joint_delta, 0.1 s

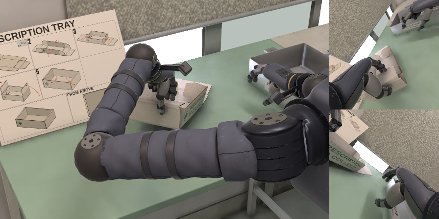R joints 71 50 -99 134 -7 -87 97, 515 -152 88, 57 -3 -82, 82 -3 57, 62, tips 15 9 124, 23 88 126, 6 84 125, -10 40 66, -21 39 60. L joints 71 47 -66 101 81 -61 0, 568 131 117, 2 -7 -100, -64 77 -7, 51, tips 15 -14 124, 23 -77 125, 7 -83 126, -10 -41 58, -21 -41 52. Torso joints 677. Base. Camera -473 782 882, 72 -44 -54, -53 -84 -1

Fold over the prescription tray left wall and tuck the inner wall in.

R467482468490401458537493t500504500i500497500m500497500r500500500l500500500 L508502485553407481659485t501491499i500502500m500508498r500499499l500499500 T499 B500500500
